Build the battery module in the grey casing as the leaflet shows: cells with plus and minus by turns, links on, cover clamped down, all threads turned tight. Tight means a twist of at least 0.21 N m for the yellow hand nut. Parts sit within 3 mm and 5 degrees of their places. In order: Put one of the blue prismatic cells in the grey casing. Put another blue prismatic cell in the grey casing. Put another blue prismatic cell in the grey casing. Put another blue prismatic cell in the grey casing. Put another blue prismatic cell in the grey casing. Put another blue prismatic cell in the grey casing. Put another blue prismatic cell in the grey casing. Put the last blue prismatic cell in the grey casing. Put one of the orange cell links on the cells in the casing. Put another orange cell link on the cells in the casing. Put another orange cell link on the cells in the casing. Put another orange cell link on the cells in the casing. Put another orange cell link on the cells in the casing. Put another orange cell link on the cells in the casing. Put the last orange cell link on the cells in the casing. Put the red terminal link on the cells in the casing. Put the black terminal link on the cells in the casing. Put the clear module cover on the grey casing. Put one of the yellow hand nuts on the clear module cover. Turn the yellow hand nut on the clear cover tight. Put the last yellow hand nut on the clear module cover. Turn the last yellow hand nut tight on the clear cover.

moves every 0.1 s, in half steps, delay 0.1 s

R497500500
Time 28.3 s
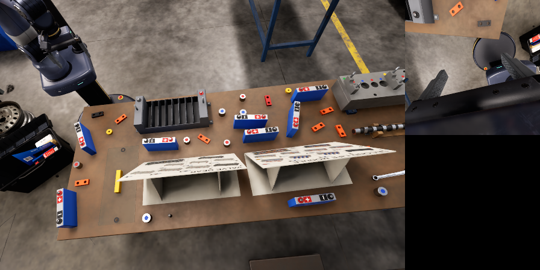C564 R355651415500600500410500456110e284578459

R497494500
R498480501e500482500
R498462501e500464500
R499452498e500456500
R499454498e500458500
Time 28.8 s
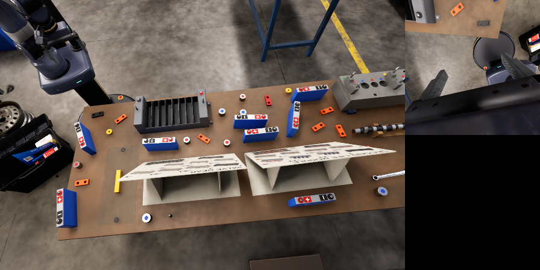C564 R356645415500600500410500456110e284574459

R497458500e500458500
R497470500e500460500
R497486500
hold
hold
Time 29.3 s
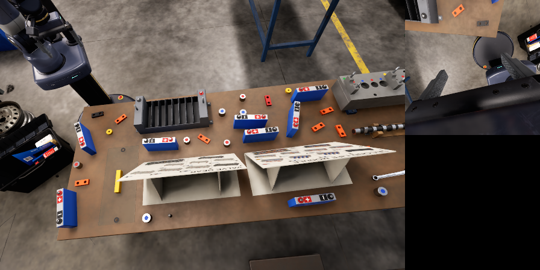C564 R355637415500600500410500456110e284564459

hold
hold
hold
B501505497
B502514492
R503500500 B503525487
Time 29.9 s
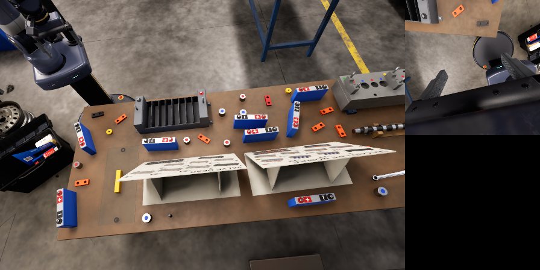C564 R356637414500600500410500457110e285564459

R504500502 B503534482
B505543477
B506550473
B507556469
B508560467
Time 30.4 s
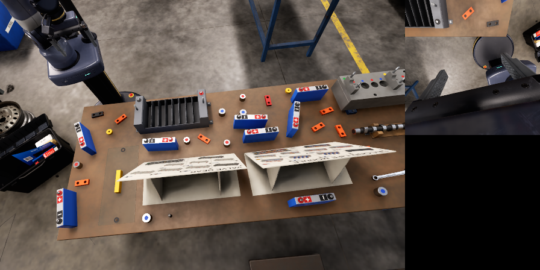C564 R370637415500600500407500463110e303564464

B509564465
B509565464
B509567463
B509565464
B508562466
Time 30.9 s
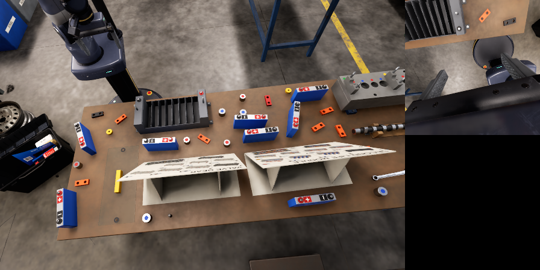C564 R397637411500600500403500477110e335564470

B507558469
B507552472
B506545475
B505537479
B503528484
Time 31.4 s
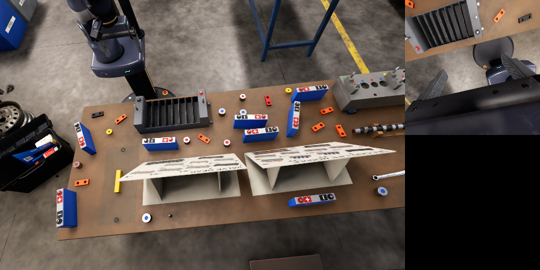C564 R417637406500600500401500488110e363564472

B502518490
B501508496
B504506499
B513511500
B524521500
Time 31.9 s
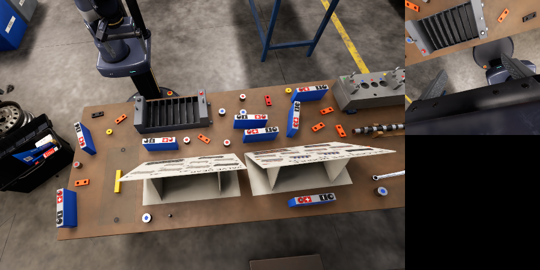C564 R422637404500600500400500491110e371564471

B534530500
B541536500
B543538500
B543538499
B539534499
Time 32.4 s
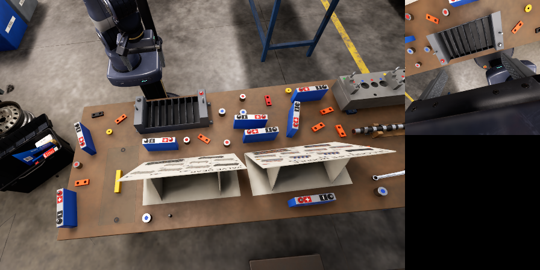C564 R443637385500600500400500491110e390564454

B533529500
B525522500
B515513500
hold
hold
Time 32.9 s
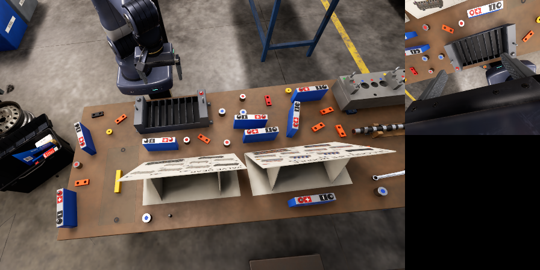C564 R456637371499600501400499491110e405564439

hold
hold
hold
hold
hold
R484506489500500500460
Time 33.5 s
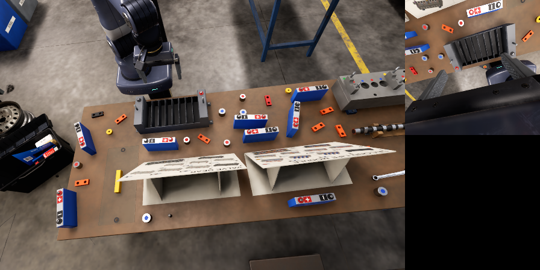C564 R456637372500600500400500491110e405564439

R469512476497498500460
R451522459496498498460
R437528448496496498460
R428534439494496499460
R426536436494496499465
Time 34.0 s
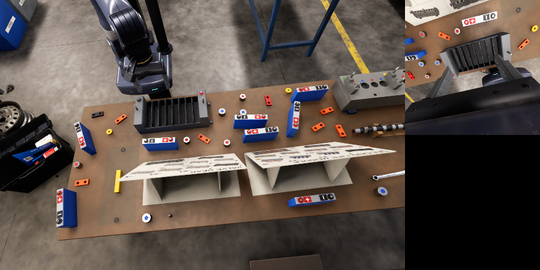C564 R446642364501600498401501489082e405564437

R423534436494496499500
R422536434494496499500
R423536436492496499500
R423536436492496499500
R423536436494496499500
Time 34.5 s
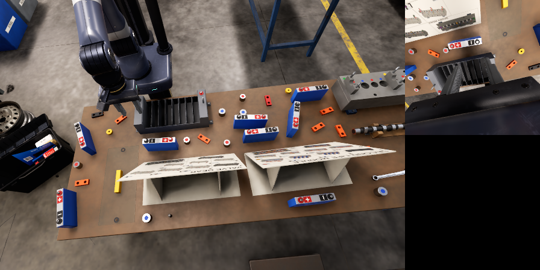C564 R427651348502600494401501486047e404566428

R424534435494496499500
R423534433493496500500
R423534436493496500500
R423536436494496499500
R423536436494498499500
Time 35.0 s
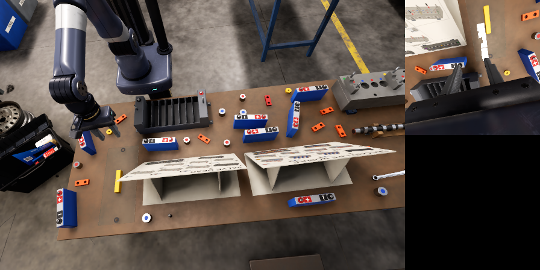C564 R404662328504599488402502481047e400570413

R423536436493496500500
R426534436493496500500
R426534436493496500500
R424534437493496500500
R424534437494496499500
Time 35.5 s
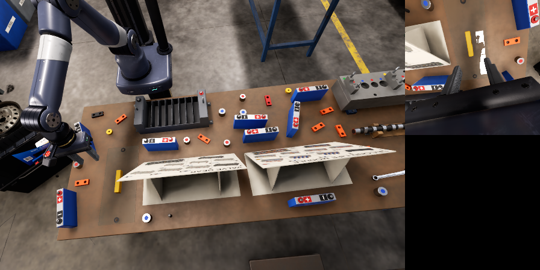C564 R385671311505599484402501478047e391579396

R424534437493498498500
R424534437493498500500
R426534436493496500500
R427536438494496499500
R426536441494496499500
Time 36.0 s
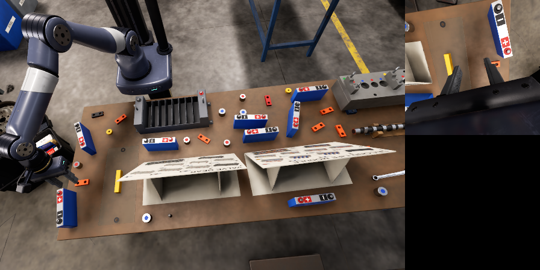C564 R362682291507597478403501474047e380595381

R429540441493496500500
R438542449493498500500
R459538466
R478530481497498500500
R492516493
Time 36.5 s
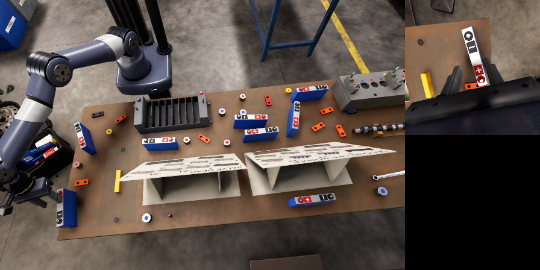C564 R345693278508596475404501472047e369617369

R497504500
hold
hold
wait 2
R501496504
hold
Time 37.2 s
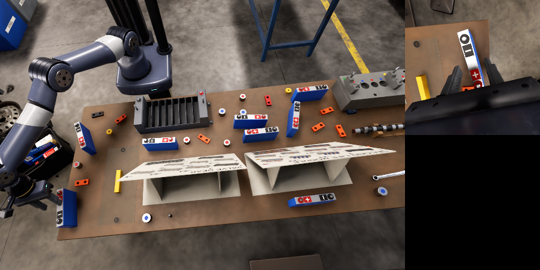C564 R344696276508596474404500471047e368620368

hold
R501498502
hold
R501500502
R501512502
R504524502
R506536501498502501500
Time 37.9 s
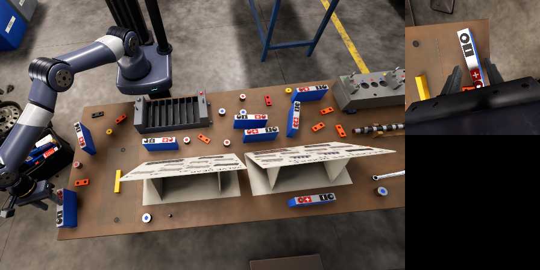C564 R344698276508596474404501471047e368620368

R504544499
R503538500
R501522502
R500508503
R500502503
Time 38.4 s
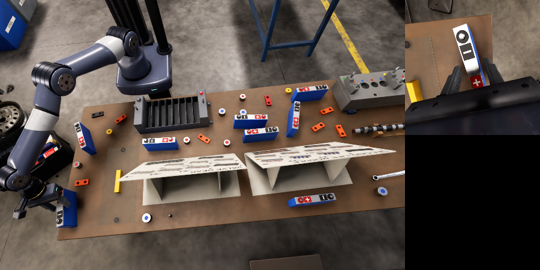C564 R345707276508596473404500472047e369623367

hold
hold
R501498502500500500460
R501498502500500500460
R500498503500500500460
R500498503500500500466
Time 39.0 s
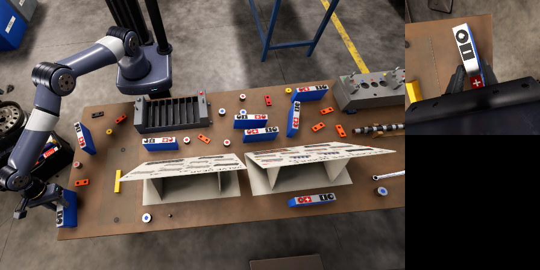C564 R345707276508596473404500472034e369623367

hold
hold
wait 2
R501482502
R505462506
R516432518
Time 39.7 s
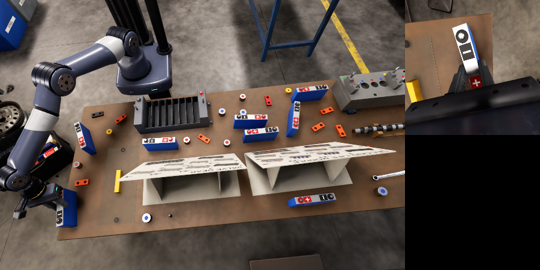C564 R345706276508596474404500472026e368623367

R531412534
R549416553498502501500
R562434568500504500500
R570450575
R571460576500504500500
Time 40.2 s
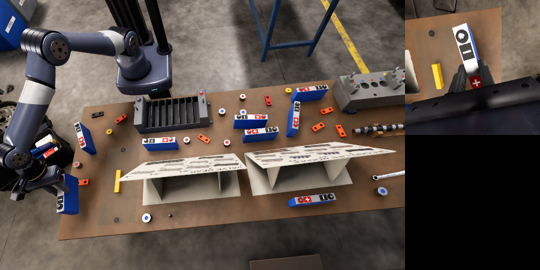C564 R357688289507596473404500474026e376600377

R574464579500504500500
R571464579500504500500
R571464579
R573466578500504497500
R573466578
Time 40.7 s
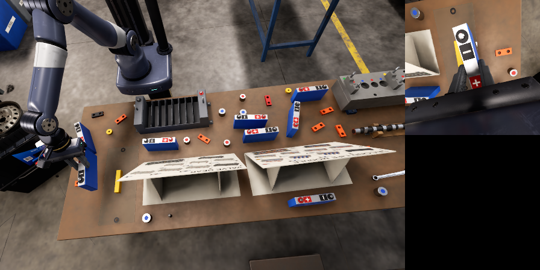C564 R377679310506596473403499477026e387580396

R573466578500504500500
R573468578
R574470579500504500500
R577474580
R577480577500504500500
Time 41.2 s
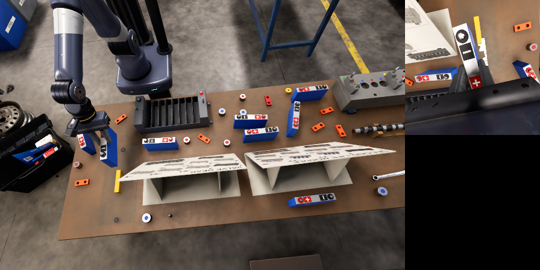C564 R397672331505596473402499481026e397569416

R579486576500504500500
R579490576500504497500
R581494576500504497500
R579498573500504500500
R582500573500504500500
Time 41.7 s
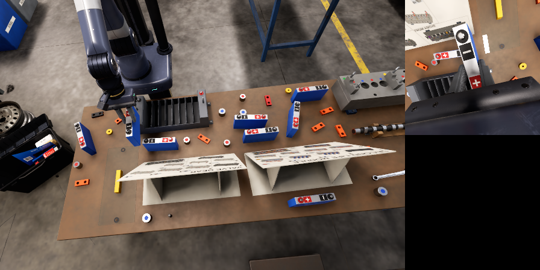C564 R419670352504596473401500485026e401564435

R582502573
R581502572500504500500
R582502573
R582502573500504497500
R583504572500504497500
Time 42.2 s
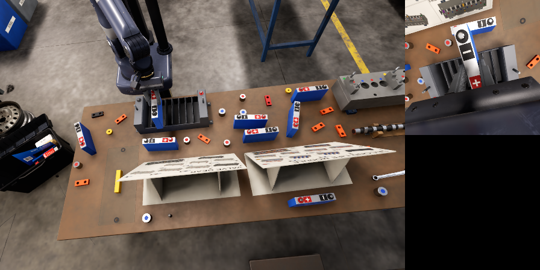C564 R442672373502596472401499488026e401564444

R577508567500504500500
R572514564500504500500
R553520545
R530522525
R513512510
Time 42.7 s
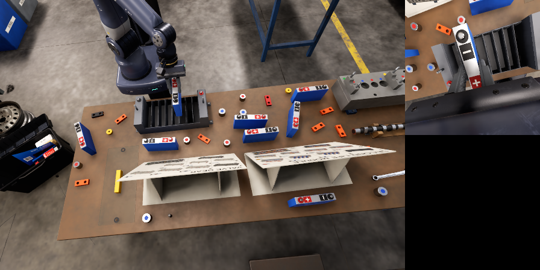C564 R460676389502596472400500492026e405564442

hold
hold
R497496500
R497498500
R497504500
R497512500
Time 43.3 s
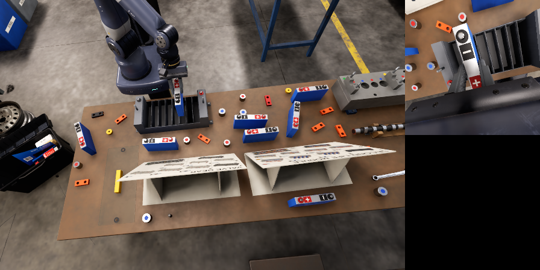C564 R461678389502596472400500492026e408564441

R496524498
R498534497
R497544500500502500500
R498548501
R498550501
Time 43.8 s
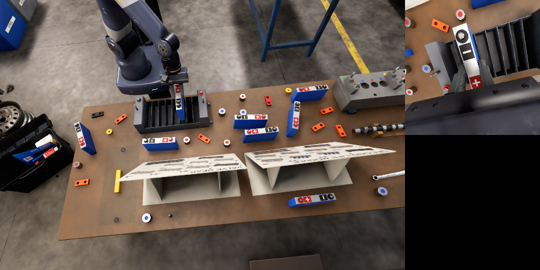C564 R460686389502596472400500492026e415565436

R498550501
R497548502
R497544500
R498534501
R498518501
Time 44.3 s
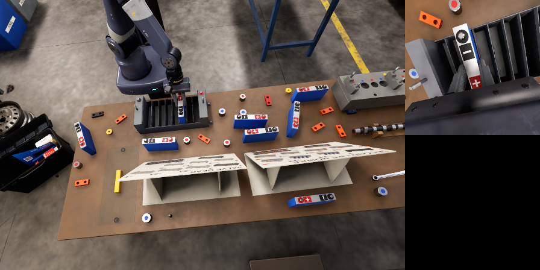C564 R460702389502596472400500492026e427570427

R498506501
hold
hold
R498496501
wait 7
R498498501500500500520
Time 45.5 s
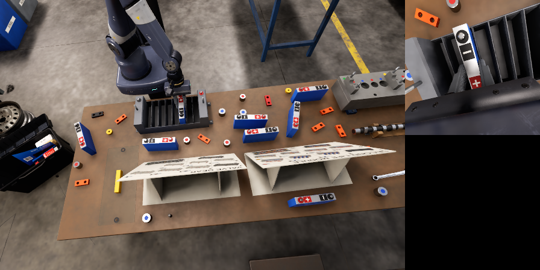C564 R460705389502596472400499492026e430571426

hold
hold
R497500500
hold
hold
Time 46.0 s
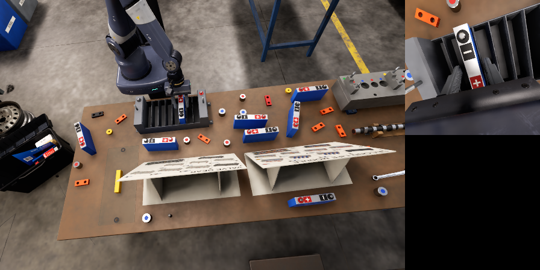C564 R461705389502596472400499492046e430571426

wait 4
R497500500
R494500499
hold
hold
R497496500
R496484498500502497500
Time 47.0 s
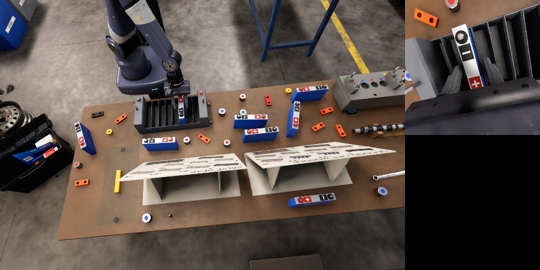C564 R460705389502596472400499492046e430571425

R495468496500504497500
R488446491502514496500
R485430487505524494500
R481432485507530492500
R481440482507532492500
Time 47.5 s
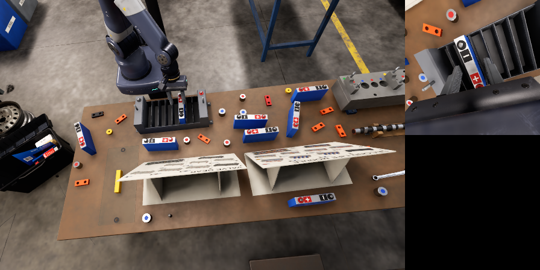C564 R458692386502597474400504505046e419567431

R480454477507534492500
R480466475507534492500
R481478472507534492500
R481486469505534494500
R480496467506534495500
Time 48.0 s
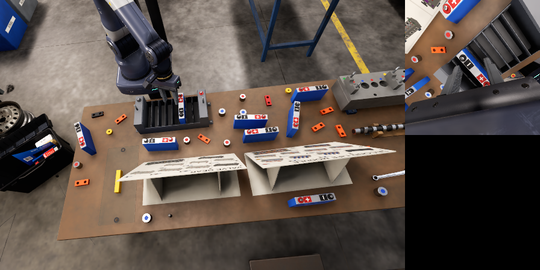C564 R453682380502598480408510537046e410565436

R480502465506534495500
R482508463506534495500
R482512463506534495500
R482514463506534495500
R481514462506534495500
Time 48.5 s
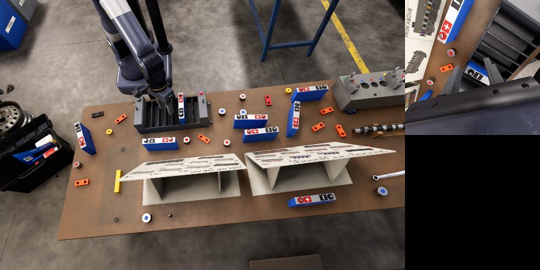C564 R448684370501599486425510566046e412566429

R481514462506536495500
R482514463505534496500
R482512463506534498500
R482512463506534498500
R482512463506534498500
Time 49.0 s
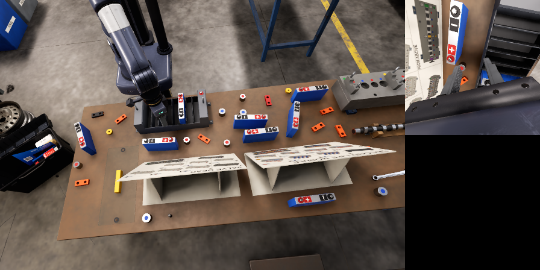C564 R443688359501600492452507587046e414569419

R480514465506534498500
R482514463504534499500
R482514463504534499500
R483518465504534499500
R484524469504530499500
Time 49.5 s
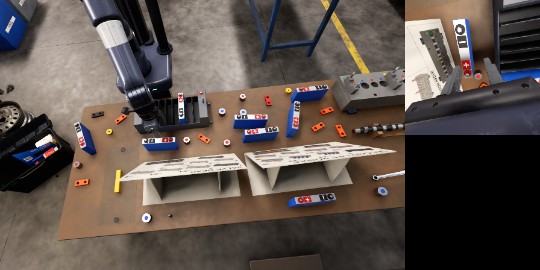C564 R439692349500600497483503599046e415574408

R489528479504520499500
R493528488503512500500
R495518494500506500500
hold
hold
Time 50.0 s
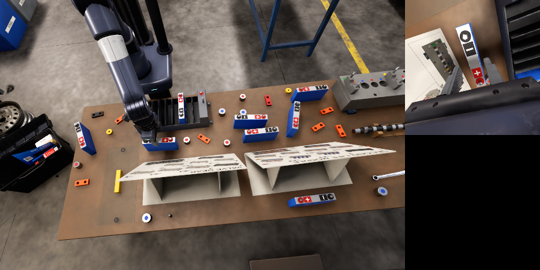C564 R437699344500600500498500600046e416579400

hold
hold
hold
R500498503
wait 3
R500510503
R501522504500502500500
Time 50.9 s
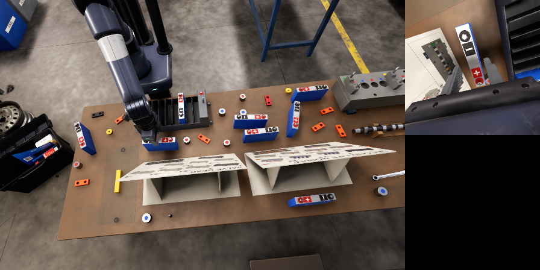C564 R437698344500600500497500600046e416578400

R501532504
R500534503
R498530501
R498520501
R498510501
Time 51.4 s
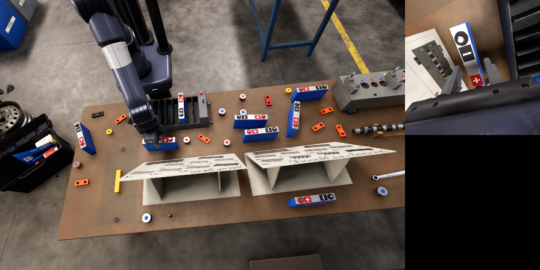C564 R437706345500600500498500600046e418582395

hold
hold
hold
R498498501500500500460
R498498501500500500460
R498498501500500500460
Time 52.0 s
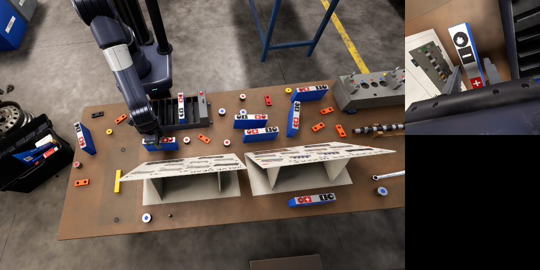C564 R437708345500600500498500600040e418583394

hold
hold
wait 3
R497482502
R498462504500498500500
R497436510498492501500
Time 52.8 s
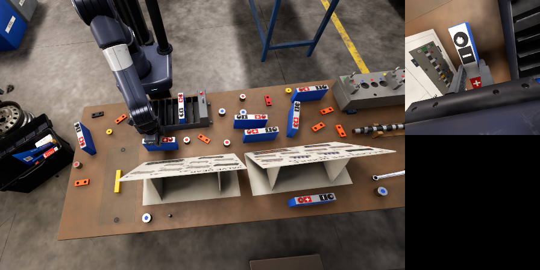C564 R437707345500600500498500600026e418582395

R496414521498482501500
R492420532500474500500
R490440536500468500500
R491458537500464500500
R490466540500464500500
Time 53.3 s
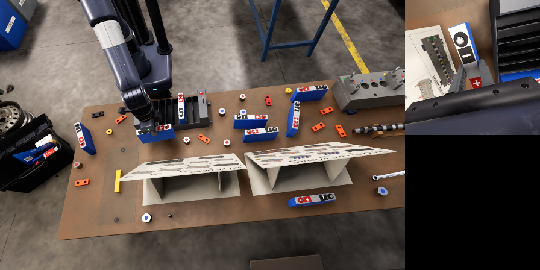C564 R436689351500600500479500598026e413573409

R490470540500464500500
R489470539500464500500
R489470539500464500500
R490472540500464500500
R490472540500464500500
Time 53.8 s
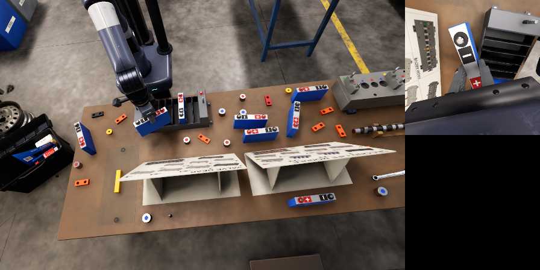C564 R433682361500600500447500585026e409568421

R489470539500464500500
R489470539500466500500
R489472539500466500500
R491472537500464500500
R491474537500464500500
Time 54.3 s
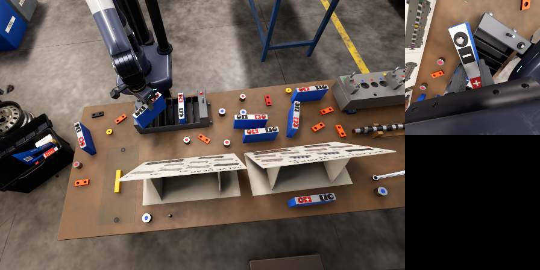C564 R431675372500600499421500561026e404564434

R491476535500464500500
R490480533500464500500
R489486529500464500500
R490492526500466500500
R491498522501466502500
